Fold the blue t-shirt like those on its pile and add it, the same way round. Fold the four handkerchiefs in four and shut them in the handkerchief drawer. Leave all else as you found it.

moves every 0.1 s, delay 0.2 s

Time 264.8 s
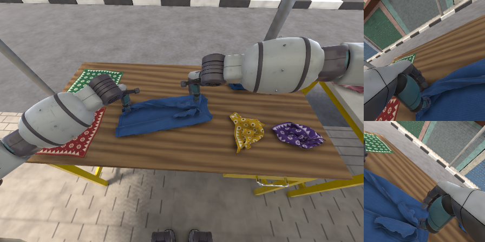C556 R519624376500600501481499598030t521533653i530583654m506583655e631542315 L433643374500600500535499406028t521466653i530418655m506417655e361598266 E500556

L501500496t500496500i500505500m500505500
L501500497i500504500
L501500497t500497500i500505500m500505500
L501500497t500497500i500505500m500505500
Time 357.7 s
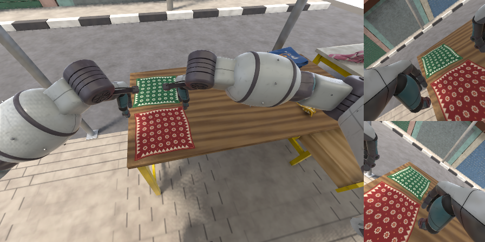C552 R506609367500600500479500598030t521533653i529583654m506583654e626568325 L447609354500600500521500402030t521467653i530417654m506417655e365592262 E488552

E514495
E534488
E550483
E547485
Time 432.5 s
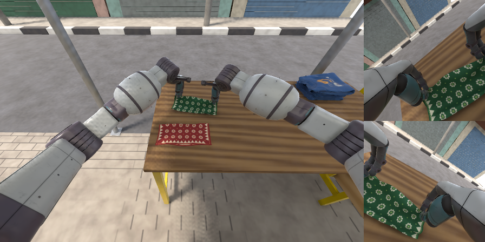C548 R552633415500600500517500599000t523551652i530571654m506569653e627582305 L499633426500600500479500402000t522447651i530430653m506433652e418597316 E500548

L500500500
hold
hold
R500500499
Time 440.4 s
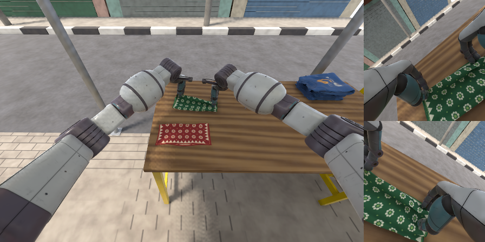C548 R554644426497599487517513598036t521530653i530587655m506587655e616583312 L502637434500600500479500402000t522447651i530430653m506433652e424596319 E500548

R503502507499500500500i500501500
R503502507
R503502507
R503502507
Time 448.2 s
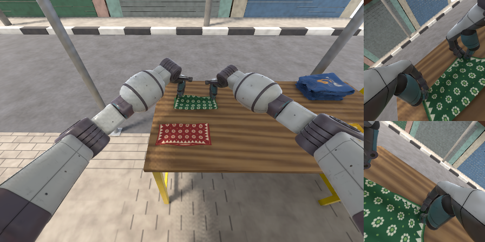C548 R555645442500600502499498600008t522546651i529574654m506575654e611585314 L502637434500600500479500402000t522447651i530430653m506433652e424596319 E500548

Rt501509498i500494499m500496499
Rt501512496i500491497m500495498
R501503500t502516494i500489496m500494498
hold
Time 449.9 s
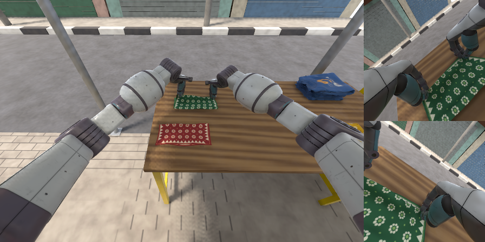C548 R555646442500600502499498600000t522554650i530570654m506567652e611585314 L501637434500600500479500402000t522447651i530430653m506433652e424596319 E500548

R502488496499489500500 L499494499500491500500
R501486496499489500500 L499494498500491500500
R500486495499489500500t503518493 L499495498500492500500
R499485496499491501500 L499494498500493500500
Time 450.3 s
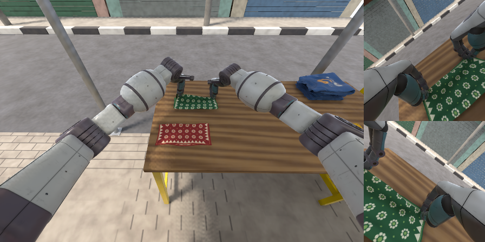C548 R556643440501600501489499599000t522554650i529570653m506566652e613584313 L501636434500600500486500401000t522447651i530430653m506433652e425596318 E500548

R501483495499496501500 L499491498
R501479492499502500500 L499487498
R501477490500505500500t503518492 L498484498499501501500
R500477490500506500500e510490498 L499483497499502501500
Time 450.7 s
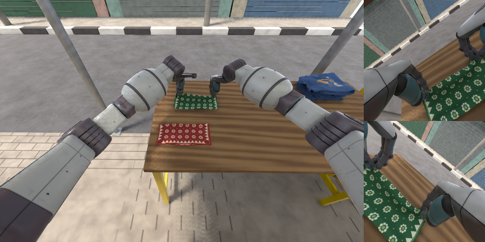C548 R556637438500600500477500597000t522554651i529570654m506566653e617581312 L501633433501600500496500400000t522447651i530430653m506433652e425596319 E500548

R501478491499505500500 L499484497500502500500
R501478492499505500500 L499485497500502500500
R500478491499505500500 L499485498
R500477492500505500500 L499484498500502500500
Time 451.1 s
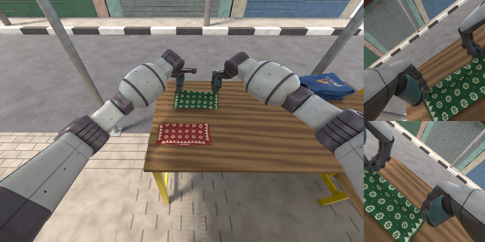C548 R556627434500600500484500599000t522554651i529570654m506567653e621578311 L500626432500600500494500400000t522447651i530430653m506433652e424593320 E500548

R500477496500505500500 L499482501e497490505
R499478501499504500500 L498480505e499487507
R498478505499503500500 L498479508
R499479506500503500500 L498481508499499500500
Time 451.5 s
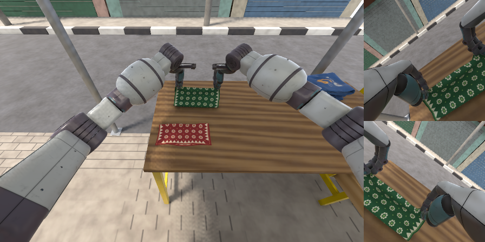C548 R556618431500600500492500600000t522554651i529570654m506567653e623575311 L500619431500600500491500400000t522447651i530430653m506433652e422591321 E500548

R499479505500503499500 L498479508
R500478504500503499500 L498479507
R499476505500503500500e496486507 L498478507
R499477505500503500500 L498479507
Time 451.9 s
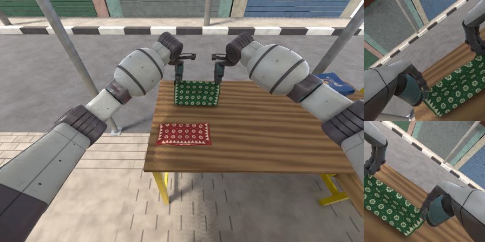C548 R556609433500600499496501600000t522555651i529570654m506567653e622571313 L499611434500600499492499400000t522447651i530430653m506433652e424585324 E500548

R498478505500503500500 L498479507
R498479504500503500500 L498481507
R499480506 L498481508
R499480508 L498481509
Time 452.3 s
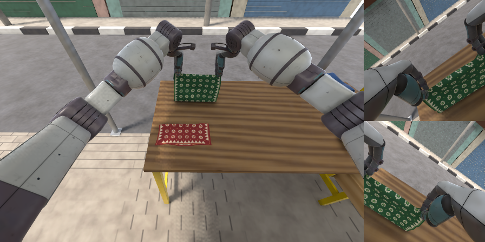C548 R555599435500600499501501600000t522555651i529570654m506567653e620566316 L498602438500600499492499400000t522447651i530430653m506433652e425580326 E500548

R499481509 L498481509
R499482509 L499482509
R499481509 L499481509
R499481509 L499482508
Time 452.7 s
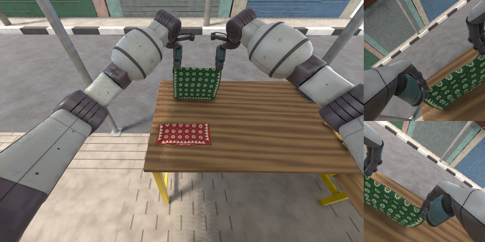C548 R555591438500600499502501600000t522555651i529570654m506567653e617563319 L497594441500600499492499400000t522447651i530430653m506433652e427575329 E500548

R499481509e492486508 L498483508e503485505
R499482509 L498483508e502485505
R499488505 L499489506
L500496502
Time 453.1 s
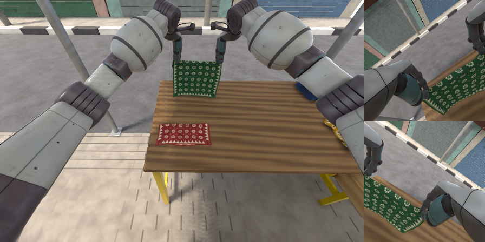C548 R554583442500600499502501600000t522555651i529570654m506567653e614558322 L497586445500600499492499400000t522447651i530430653m506433652e430569331 E500548

hold
hold
hold
hold
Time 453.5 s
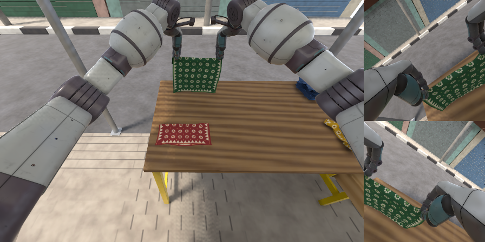C548 R554580443500600499502501600000t522555651i529570654m506567653e613556323 L497583446500600499492499400000t522447651i530430653m506433652e430566332 E500548

hold
R500500500
hold
hold
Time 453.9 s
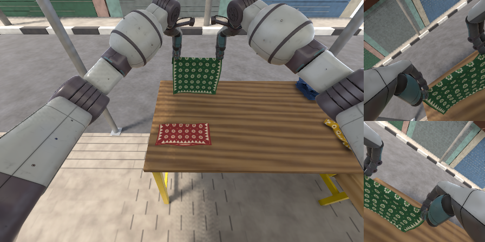C548 R554580443500600499502501600000t522555651i529570654m506567653e613556323 L497583446500600500492500400000t522447651i530430653m506433652e430566332 E500548

hold
hold
hold
hold
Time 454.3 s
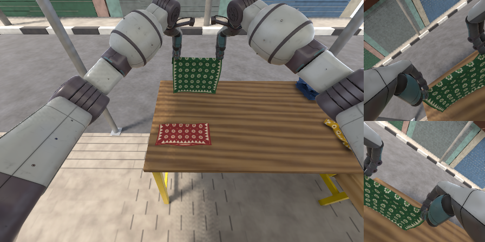C548 R554580443500600499502501600000t522555651i529570654m506567653e613556323 L497583446500600500492500400000t522447651i530430653m506433652e430566332 E500548

hold
hold
hold
hold
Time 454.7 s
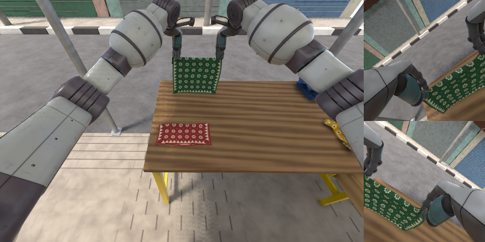C548 R554580443500600499502501600000t522555651i529570654m506567653e613556323 L497583446500600500492500400000t522447651i530430653m506433652e430566332 E500548

hold
hold
hold
hold
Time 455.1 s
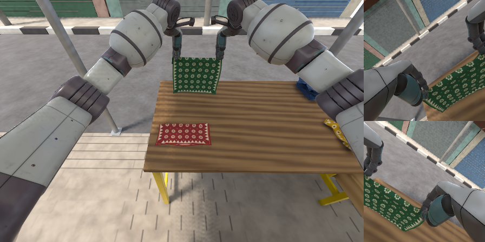C548 R554580443500600499502501600000t522555651i529570654m506567653e613556323 L497583446500600500492500400000t522447651i530430653m506433652e430566332 E500548

hold
hold
hold
hold
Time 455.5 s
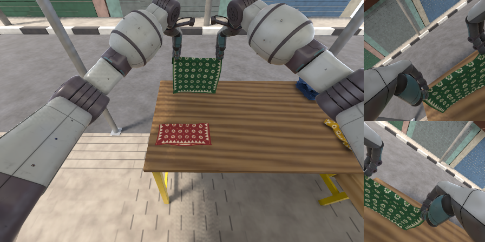C548 R554580443500600499502501600000t522555651i529570654m506567653e613556323 L497583446500600500492500400000t522447651i530430653m506433652e430566332 E500548

hold
hold
hold
hold
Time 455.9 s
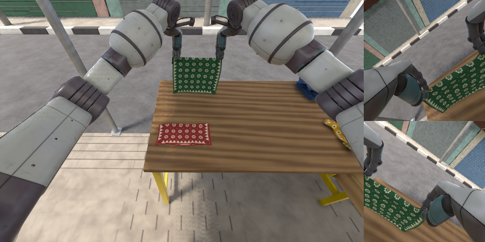C548 R554580443500600499502501600000t522555651i529570654m506567653e613556323 L497583446500600500492500400000t522447651i530430653m506433652e430566332 E500548

hold
hold
hold
hold
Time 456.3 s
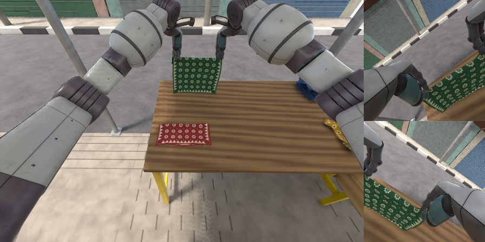C548 R554580443500600499502501600000t522555651i529570654m506567653e613556323 L497583446500600500492500400000t522447651i530430653m506433652e430566332 E500548

R500504495 L499504495
R499508491 L499508490
R499510488 L499511488
R498509488 L499510488
R499511486 L499511485
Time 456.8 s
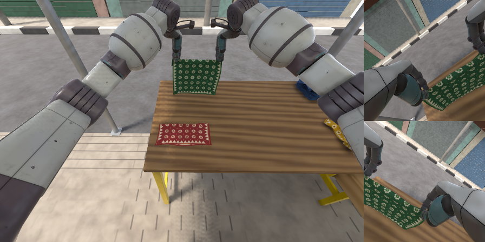C548 R554582440500600500502500600000t522555651i529570654m506567653e614557322 L496586443500600500492500400000t522447651i530430653m506433652e429568331 E500548

R499513483 L499513483500500500500
R499512482 L499512483
R499512482e512505491 L499513482
R500514483 L499514482
